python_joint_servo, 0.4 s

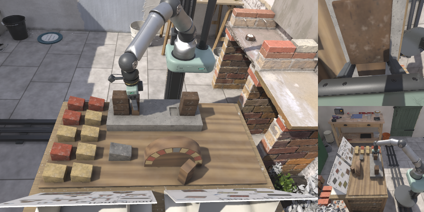R joints 32 45 -1 71 8 68 54, 575 -310 124, 0 13 -99, -100 0 0, 72. Torso joints 496. Base. Camera 1343 -287 858, -71 8 -70, 5 100 7
arm.servo_j([0.554, 0.781, -0.019, 1.245, 0.132, 1.193, 0.947])
arm.gripper.move(0.072)
torso.move(0.496)
base.move(0.000, 0.000, 0.000)

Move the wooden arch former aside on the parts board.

arm.servo_j([0.553, 0.744, -0.023, 1.191, 0.134, 1.277, 0.953])
